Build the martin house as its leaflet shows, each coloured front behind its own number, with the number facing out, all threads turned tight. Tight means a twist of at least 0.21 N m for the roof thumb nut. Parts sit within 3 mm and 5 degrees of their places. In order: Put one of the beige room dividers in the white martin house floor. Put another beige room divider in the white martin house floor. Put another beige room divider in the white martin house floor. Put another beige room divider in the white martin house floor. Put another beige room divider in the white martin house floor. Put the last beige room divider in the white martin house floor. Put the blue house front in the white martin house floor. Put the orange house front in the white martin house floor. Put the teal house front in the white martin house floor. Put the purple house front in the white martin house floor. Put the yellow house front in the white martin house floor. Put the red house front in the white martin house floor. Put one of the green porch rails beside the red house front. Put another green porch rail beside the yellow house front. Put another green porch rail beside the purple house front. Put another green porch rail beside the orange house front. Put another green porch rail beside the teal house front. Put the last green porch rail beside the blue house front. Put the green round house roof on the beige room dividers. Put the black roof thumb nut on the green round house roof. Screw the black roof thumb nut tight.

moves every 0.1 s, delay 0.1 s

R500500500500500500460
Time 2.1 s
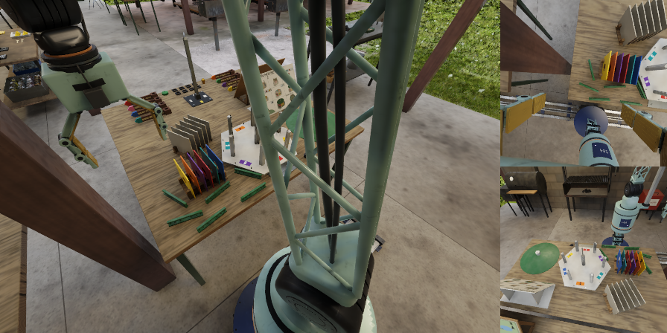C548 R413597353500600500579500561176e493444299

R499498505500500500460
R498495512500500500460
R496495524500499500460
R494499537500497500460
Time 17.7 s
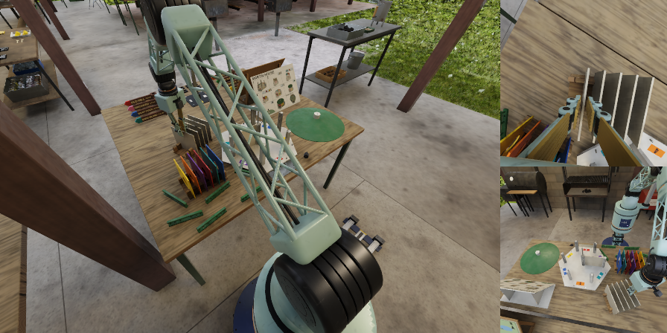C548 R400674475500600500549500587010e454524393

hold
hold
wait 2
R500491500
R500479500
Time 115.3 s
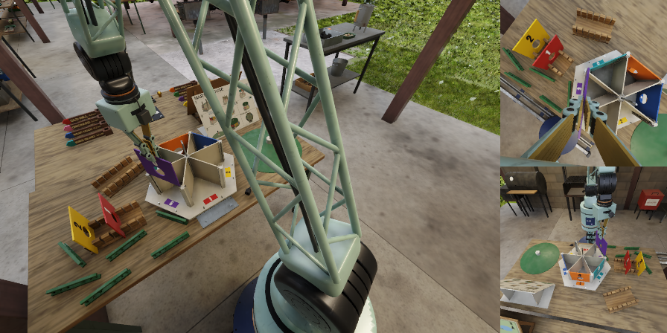C548 R406627379495600503539500592004e473457323

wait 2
R501502499
R501505499499500499500
R501506500
R501505500
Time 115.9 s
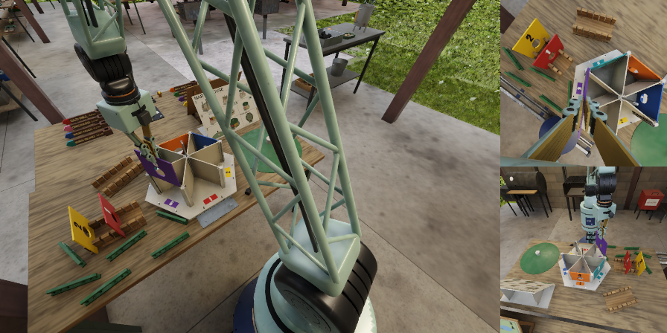C548 R406628378495600502539500592004e472458324

R502504499
R503505498
R502506499
R501508500
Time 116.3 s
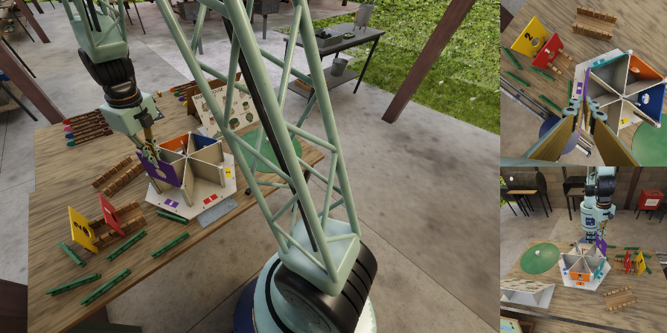C548 R407631378495600502539500592004e472458325

R499515501499500497500
R496523501498500496500
R495532502498500496500
R496540501499500497500
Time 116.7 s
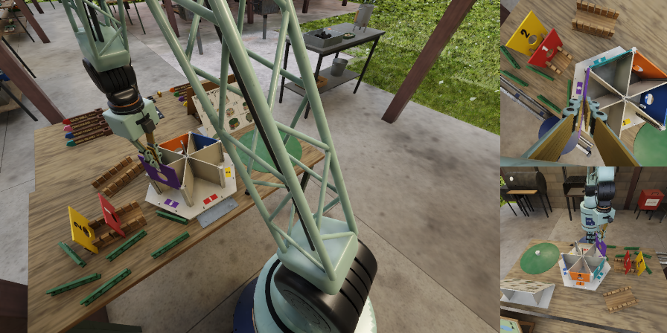C548 R406637378497600501539500592004e467462329

R498546501
R500546500
R501542500
R500535500
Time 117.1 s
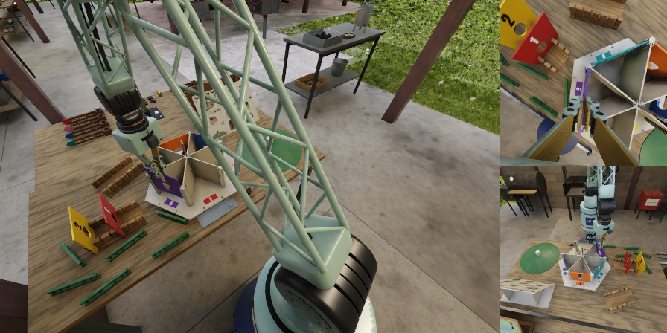C548 R405656379500600500539500592004e455473338

R500524500
R500515500
R501506499500500500500
hold
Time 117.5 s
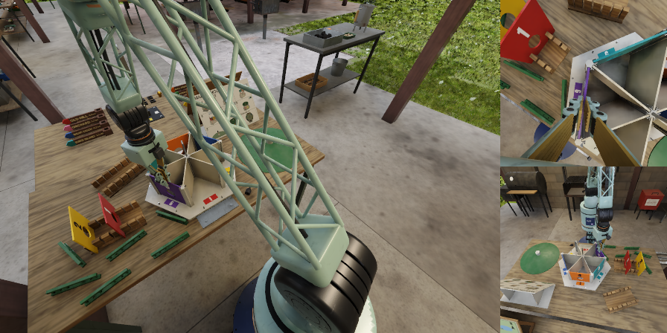C548 R405667379500600500539500592004e449479343

hold
R500500500
hold
hold
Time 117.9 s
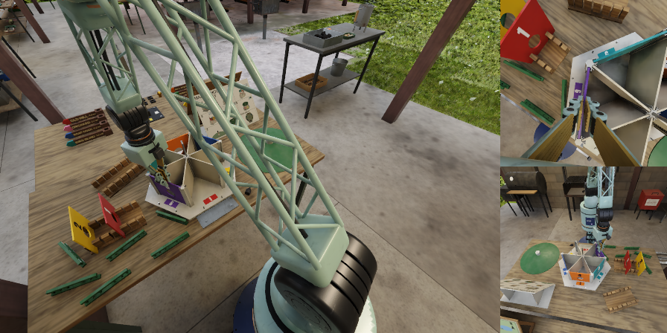C548 R405667379500600500539500592004e449479342

hold
hold
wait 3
R500500500500500500512
hold
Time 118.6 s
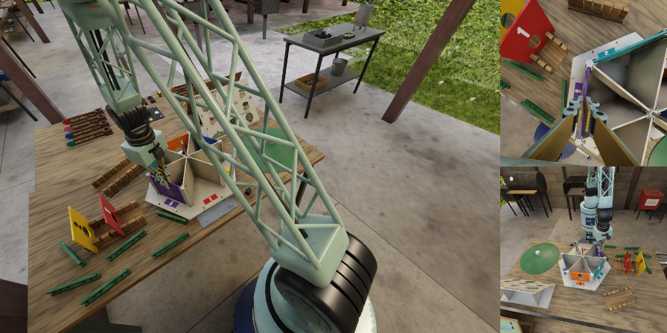C548 R405667379500600500539500592004e449479342

hold
hold
R500499500
R500493500
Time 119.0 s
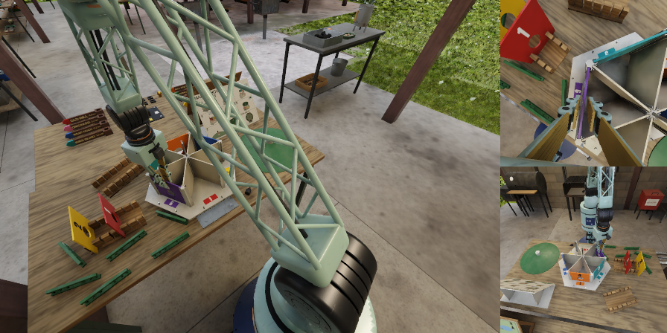C548 R405667379500600500539500592018e449479342

R499485499
R494474497
R486468495500502500500
R473471489500504499500
